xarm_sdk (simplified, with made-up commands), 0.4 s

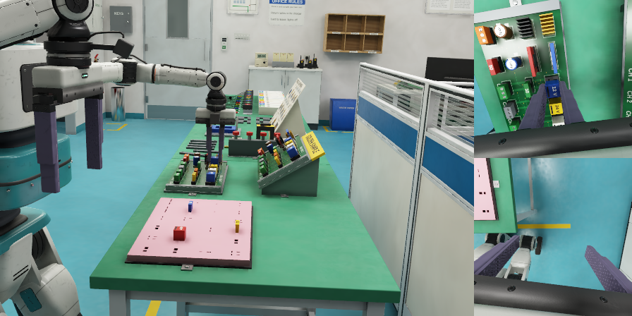R 360 -301 1061, 0 0 -100, 0 -100 0, 128. L 374 610 872, 0 0 -100, 99 15 0, 25. Base. Camera 753 -1013 1280, -18 96 -24, 98 19 3
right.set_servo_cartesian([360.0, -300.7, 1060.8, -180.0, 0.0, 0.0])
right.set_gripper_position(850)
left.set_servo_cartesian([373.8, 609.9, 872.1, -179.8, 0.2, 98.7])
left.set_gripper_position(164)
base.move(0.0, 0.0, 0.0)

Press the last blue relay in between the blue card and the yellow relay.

left.set_servo_cartesian([373.7, 610.4, 862.7, -179.8, 0.2, 98.7])
left.set_gripper_position(0)
